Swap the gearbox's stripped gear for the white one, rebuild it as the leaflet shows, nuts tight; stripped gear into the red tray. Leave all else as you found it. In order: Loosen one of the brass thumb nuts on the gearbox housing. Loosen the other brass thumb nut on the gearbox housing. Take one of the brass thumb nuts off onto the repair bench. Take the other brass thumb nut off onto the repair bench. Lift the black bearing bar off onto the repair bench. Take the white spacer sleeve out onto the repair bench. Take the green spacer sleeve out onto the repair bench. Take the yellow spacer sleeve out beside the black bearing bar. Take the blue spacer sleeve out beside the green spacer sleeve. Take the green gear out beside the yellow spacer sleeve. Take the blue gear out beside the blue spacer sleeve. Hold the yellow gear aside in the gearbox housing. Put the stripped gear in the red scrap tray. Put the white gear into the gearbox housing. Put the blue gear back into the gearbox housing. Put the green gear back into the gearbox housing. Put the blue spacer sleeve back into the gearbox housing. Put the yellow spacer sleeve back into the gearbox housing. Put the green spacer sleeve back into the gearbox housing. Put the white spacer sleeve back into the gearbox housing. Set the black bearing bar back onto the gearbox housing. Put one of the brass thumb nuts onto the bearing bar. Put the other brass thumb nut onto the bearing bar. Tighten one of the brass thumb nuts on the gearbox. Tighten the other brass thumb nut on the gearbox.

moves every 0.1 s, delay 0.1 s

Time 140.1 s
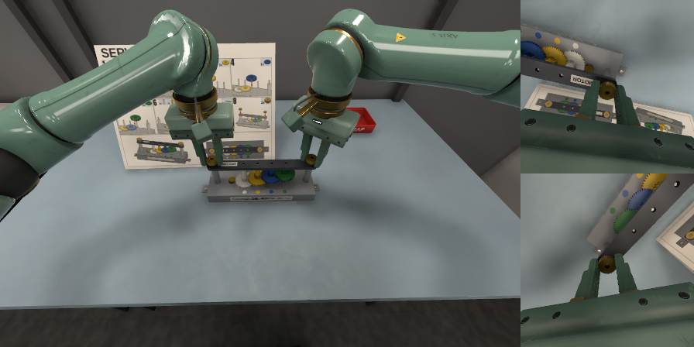C549 R529579327500600501427499569024e597527302 L473580326500600500400500504023e416547289 E492549

R500501499500556500500 L500501499500556500500e500499500
R500501499500556500500 L500501499500557500500e500501500
R500501499500556500500 L500501500500557500500e500502500
R500501499500552500500 L500501500500552500500
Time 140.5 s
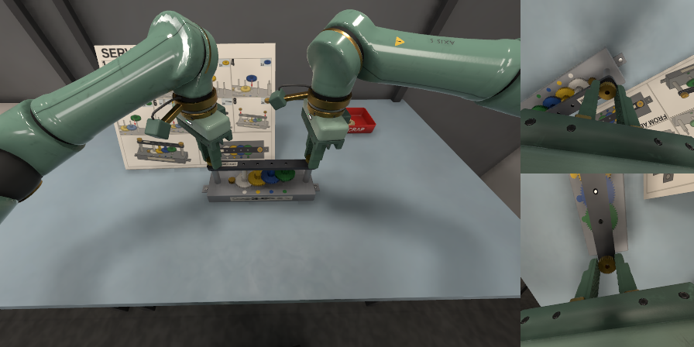C549 R529579327500600501501499600024e597530302 L473580326500600500436500576023e416547289 E492549

R500501499500533500500 L500501500500533500500
L500501500500513500500
R500501499500502500500
hold
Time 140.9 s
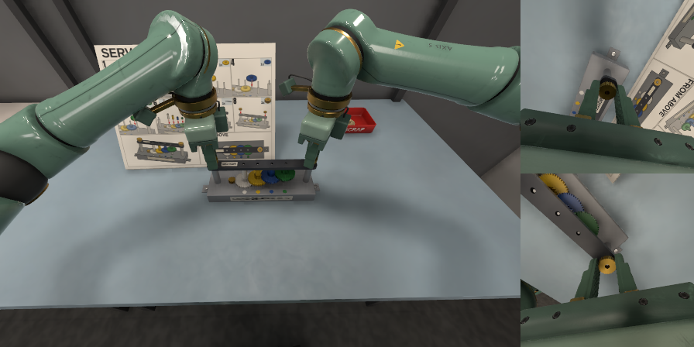C549 R529579327500600501549500587024e597533303 L473580326500600500480500598023e416549289 E492549

hold
R500501499500499500513 L500501500500500500513
hold
hold
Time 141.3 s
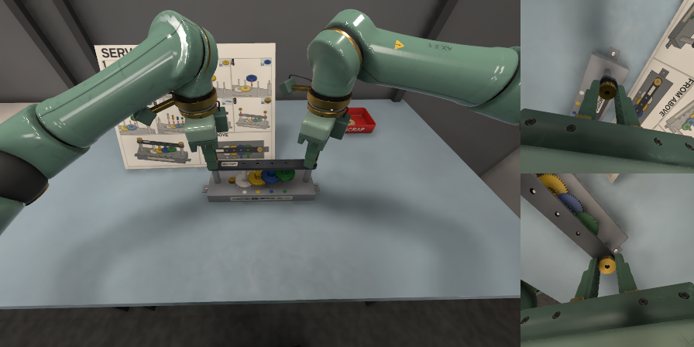C549 R529579327500600501549500587026e597533303 L473580326500600500480500598026e416549289 E492549

hold
R500499500500496500500 L500499499500496500500
R500499500500477500500 L500499499500477500500
R500499500500456500500 L500499499500457500500
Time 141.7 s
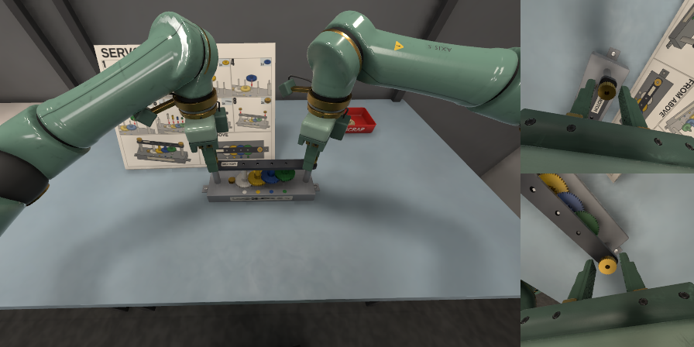C549 R529580327500600500547500588037e597533303 L473580326500600500478500598036e416549289 E492549

R500499499500447501500 L500499499500447500500
R500499499500445501500 L500499499500445500500
R500499499500444500500 L500499500500444500500
R500499499501444500500 L500499500500444500500
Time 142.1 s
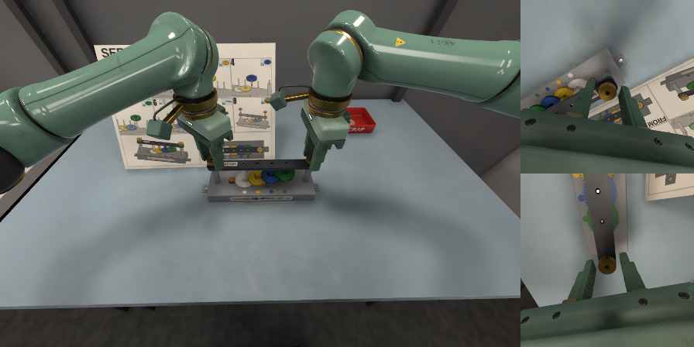C549 R529580327499600500478500597037e597529302 L473580326500600499420500559036e414541289 E492549

R500500500501444500500 L500499499500444500500
R500499500500444500500 L500499499500444500500
R500499499500444500500 L500499499500445500500
R500499499500445500500 L499499499500445500500
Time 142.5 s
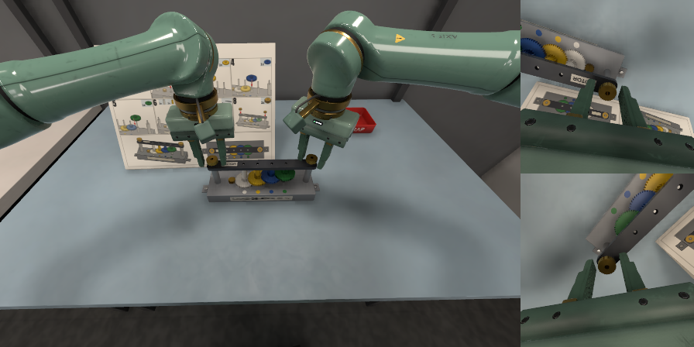C549 R529580327500600500413499549037e597526302 L473580326500600499402500480036e413532288 E492549

R500499499500445500500 L500499499500444500500
R500499500500444501500 L500499499500444500500
R500500499500444501500 L500500499500445500500
R500499500501445500500 L500500499500445500500
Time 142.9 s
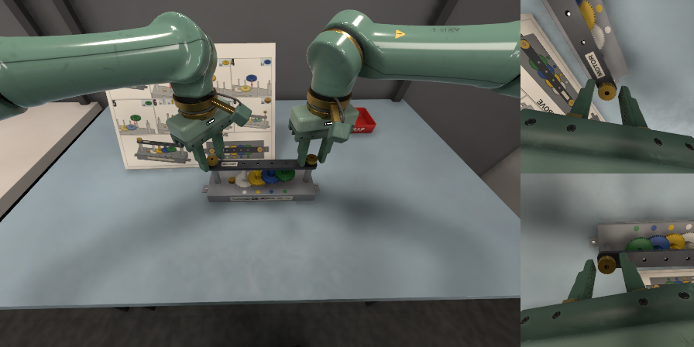C549 R529579327499600500405500469037e597522301 L473580326500600500449500414036e413523287 E492549

R500499499501445500500 L500499500500445500500
R500499499500444500500e499491498 L500499500500445500500
R500499499500444500500 L500499499500445500500
R500499500500444500500 L500499499500444500500
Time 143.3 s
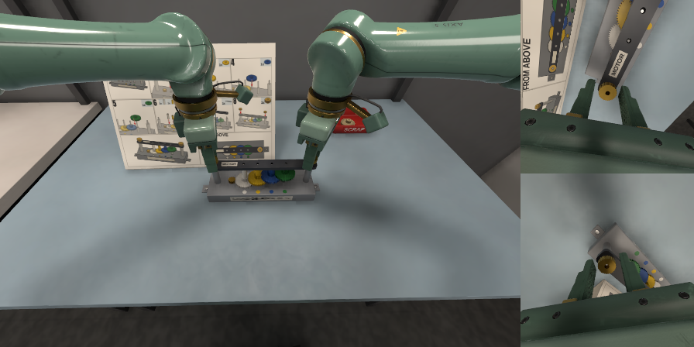C549 R529580327499600501458500409037e597519300 L474580326501600500528500404036e415515286 E492549

R500500500500445500500 L500499499500444500500
R500499499500445500500 L500499499499445500500e512479495
R500499499500444500500 L500499499499445500500e509483495
R500499499500444500500 L500499500500445500500e506490497
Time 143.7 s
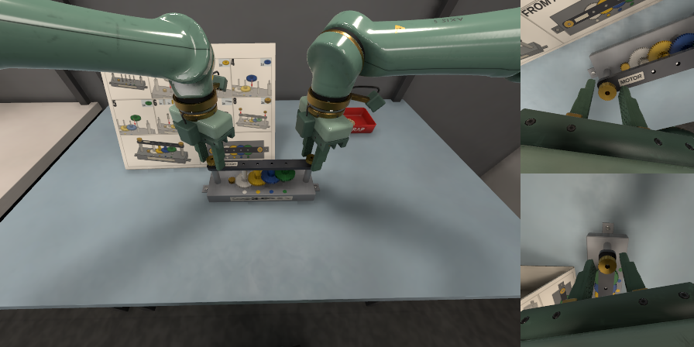C549 R529580327500600501529501404037e596517300 L474580326501600500585499447036e419507283 E492549

R500500500500445500500 L500500500500444501500e501498499
R500499500500444500500 L500499500500444501500e502499500
R500499499500444500500 L500499499500444500500e500500500
R500499499500448500500 L500499499501448500500e499502501
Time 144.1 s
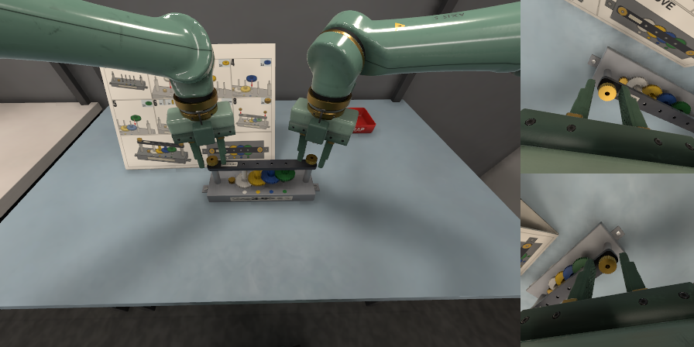C549 R529579327499600501594501466037e596515299 L474580326500600499593500536036e421504283 E492549

R500499500500468500500 L500499499501468500500
R500499500500488500500 L500500499500488500500
hold
R500500499
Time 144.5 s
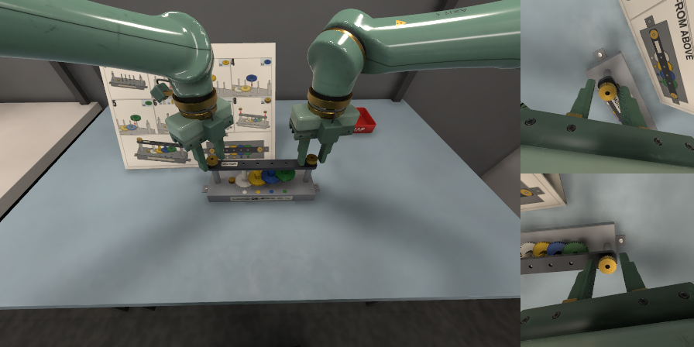C549 R529579327499600501599501516037e595513299 L474580326501600500565500576036e420504283 E492549

R500500499500500500463 L500499499500501500464
hold
hold
hold
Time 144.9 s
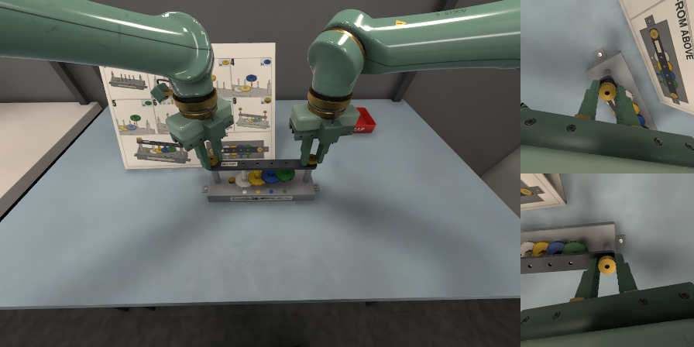C549 R529579327499600501599501516024e595513299 L474580326501600500565500576024e420504283 E492549

R500499499500504500500 L500500499500504500500
R500499499500523500500 L500500499500523500500
R500499499500544500500 L500500499500543500500
R500499499500554500500 L500500499500554499500
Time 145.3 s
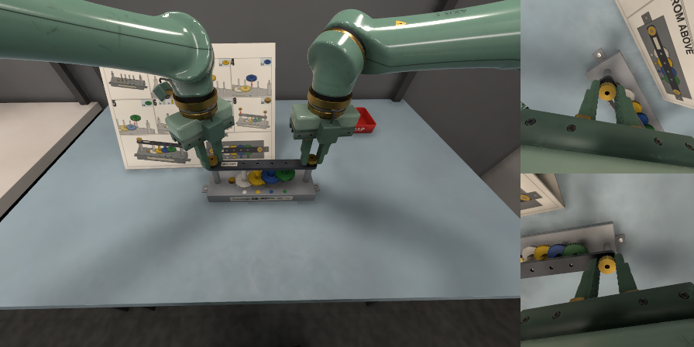C549 R529579327499600501600501502024e595514299 L474580326500600500575500566023e419506283 E492549

R500499499500556500500 L500500499500556499500
R500499499500556500500 L500500499500556500500
R500499499500556500500 L500500499500556499500
R500499499500555500500e499502501 L500499499500556499500
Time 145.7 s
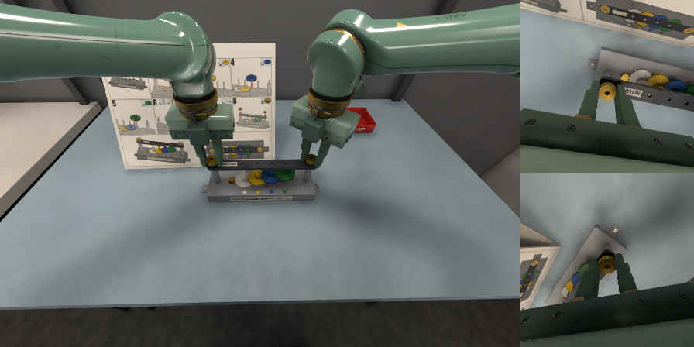C549 R529579327499600501570501429024e596516299 L474580326500600500600500492023e415514285 E492549

R499499499500555500500 L500499499500556500500
R499499499500556500500 L500499499500556500500
R500499499500556500500 L500499499500555499500
R500499499500556500500 L500499499500555499500
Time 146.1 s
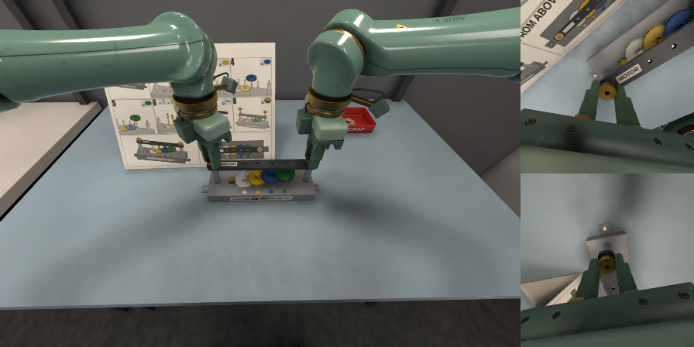C549 R529579327500600501495501400024e596517300 L473580326500600500561500421023e413523287 E492549

R499499499500555500500 L500499499500555500500
R499499499500555500500 L500499499500556500500
R499499499500556500500 L500499499500556500500
R499499499500556500500 L500499499500555500500
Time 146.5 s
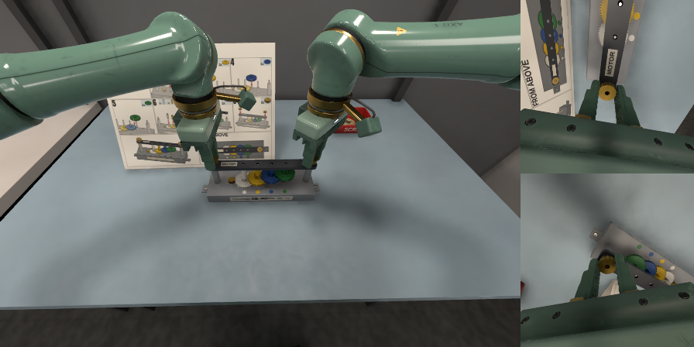C549 R529579327500600501423500436024e597520300 L473580326500600500483500402023e413532288 E492549

R500499499500556500500 L500499499500555500500e504522502
R500499500500555500500 L500499500500555500500
R500499500500556500500 L500499500500556500500
R500499500500556500500 L500499500500556500500
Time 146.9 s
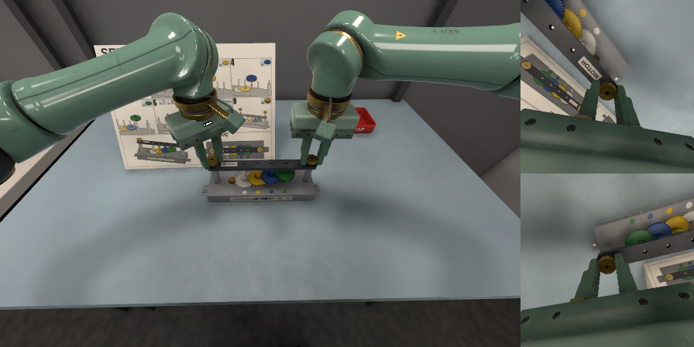C549 R529580327500600501401500513024e597524301 L473581326500600500416500446023e414541289 E492549

R500499500500555500500 L500499500500555500500
R500499500500555500500 L500499500500555500500e504511501
R500499499500556500500e501506501 L500499500500555500500e502505501
R500500499500556500500 L500499500500555500500e501501500
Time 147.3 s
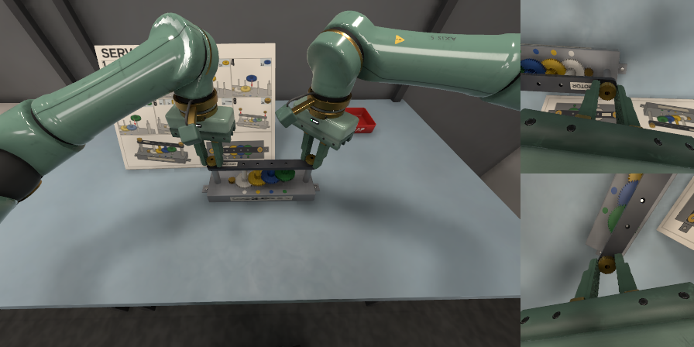C549 R529580327500600501442499582024e597528302 L473581326500600500403500525023e416547289 E492549

R500500499500556500500 L500499500500556500500e501499500
R500500499500556500500 L500499500500556500500e500499500
R500500499500551500500 L500499500500552500500
R500500499500533500500 L500499500500533500500
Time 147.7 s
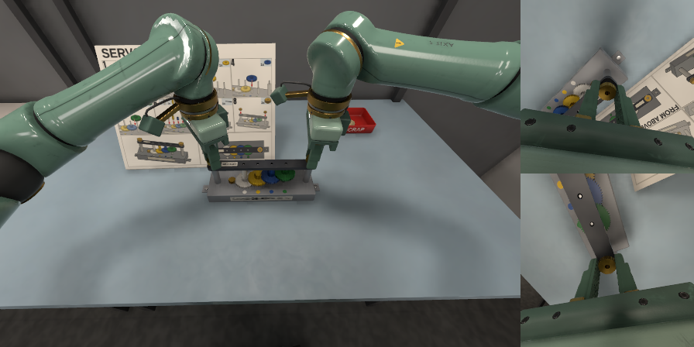C549 R529580327500600501522499598024e597531302 L473581326500600500453500588023e416548289 E492549

R500500499500512500500
L500499500500501500500
hold
R500500499500500500513 L500499500500500500514
